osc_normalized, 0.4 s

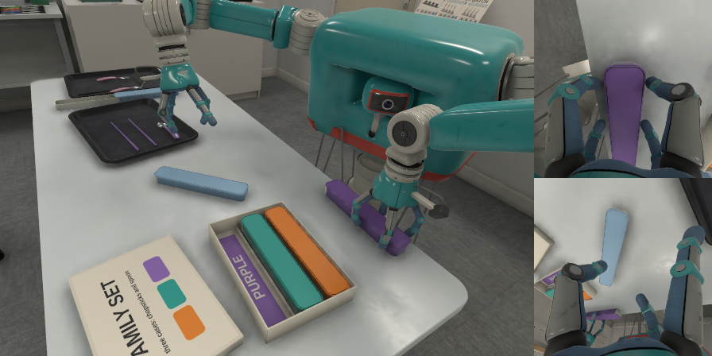R 471 -253 133, 1 26 -96, -100 0 -1, 60, tips 0 -37 123, 92 0 112, 0 36 123, -97 0 108. L 313 169 25, -2 0 -100, 87 49 -1, 82, tips 0 48 123, 48 0 123, 0 -47 123, -47 0 123. Base. Camera 825 326 455, -60 -56 -57, -71 70 6

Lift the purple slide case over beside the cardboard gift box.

[0.000, 0.000, 0.000, 0.000, 0.000, 0.000, 0.04, 0.000, 0.000, 0.000, 0.000, 0.000, 0.000, 0.000, 0.000, 0.000, 0.000, 0.000, 0.000, 0.000, 0.000, 0.000, 0.000, 0.000, 0.000, -0.10, 0.000, -0.049, 0.000, -0.048, 0.000, 0.000, 0.000, 0.045, 0.000, 0.048, 0.000, 0.000, 0.000, 0.000, 0.000]
